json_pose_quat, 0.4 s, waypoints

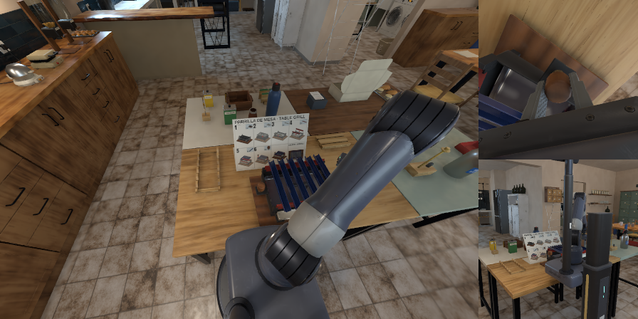R 351 -398 145, 0 0 -100, -61 -79 0, 34. Base. Head -8 52. Camera 15 141 793, 61 -8 -79, -14 -99 0
{"arm": {"position": [0.351, -0.398, 0.145], "rotation": [0.002, 0.947, -0.321, 0.001], "gripper": 0.034}, "base": [0.000, 0.000, 0.000], "head": [-0.139, 0.908]}

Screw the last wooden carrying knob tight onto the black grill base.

{"arm": {"position": [0.350, -0.397, 0.145], "rotation": [-0.004, 0.691, -0.723, 0.002], "gripper": 0.000}, "base": [0.000, 0.001, 0.000], "head": [-0.139, 0.910]}
